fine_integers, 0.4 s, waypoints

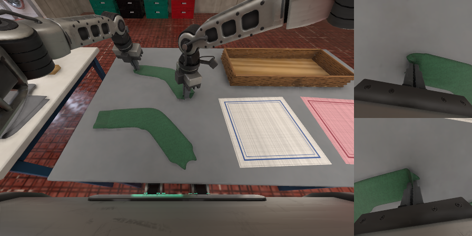R 475 -38 814, 1 1 -100, -92 -39 -2, 4. L 668 207 816, 28 -7 -96, -17 -98 2, 2. Base. Head 0 56. Camera 110 0 1173, 56 0 -83, 0 -100 0
47481,-3839,81402,-26030,17315,-104,355,66782,20709,81619,30554,-2625,4402,249,0,0,0,4,9771

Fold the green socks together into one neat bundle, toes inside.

47185,-3834,82502,-26091,17219,-115,55,66257,20623,82828,30605,-2480,4234,0,-7,0,1,-4,9751
